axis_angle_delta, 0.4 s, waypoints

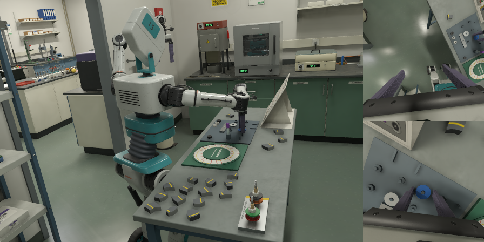R 531 -288 844, 0 0 -100, -75 -66 0, 62. L 437 243 1277, 0 0 -100, 0 -100 0, 128. Base. Camera -918 -1236 1519, 66 67 -32, 69 -72 -10

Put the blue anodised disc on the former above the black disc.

right position: 0.0 0.0 -0.1; rotation: -0.20 -0.98 -0.09 0.1; gripper: 4.4
left position: 0.0 0.0 0.0
